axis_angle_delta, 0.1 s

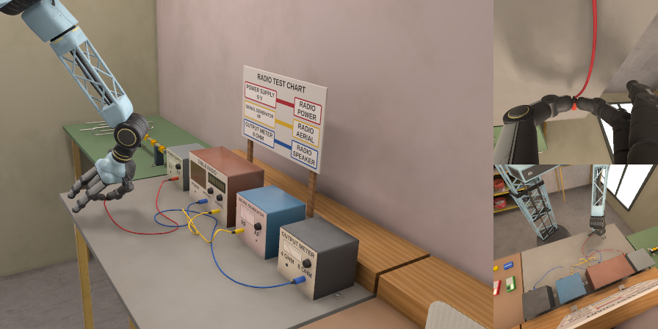R 731 118 50, 1 47 -88, -91 36 18, 4, tips 0 -17 159, 30 98 175, 0 11 160, -30 93 177. Camera -293 -934 680, 83 44 -34, 48 -88 3

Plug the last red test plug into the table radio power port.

position: 1.3 -1.8 1.1; rotation: 0.07 0.12 -0.99 12.6; gripper: 0.0; thumb: 0.0 1.1 -0.7; index: 0.0 0.0 0.0; middle: 0.0 -1.6 -1.0; ring: 0.0 0.1 -0.1
